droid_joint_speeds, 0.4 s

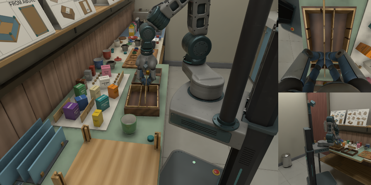R joints 50 -89 -4 142 3 41 54, 362 12 115, 3 -3 -100, 95 -29 4, 6, tips 0 -13 156, 12 0 156, 0 12 156, -13 0 157. Torso joints 592. Base. Camera -86 760 600, 47 -70 -54, -84 -54 -2

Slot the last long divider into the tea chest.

[0.04, 0.00, -0.01, 0.05, -0.01, -0.02, -0.04, 1.00, 0.000, 0.000, 0.000, 0.000, 0.000, 0.000, 0.000, 0.000, 0.000, 0.000, 0.000, 0.000, 0.001, 0.000, 0.000, 0.000]
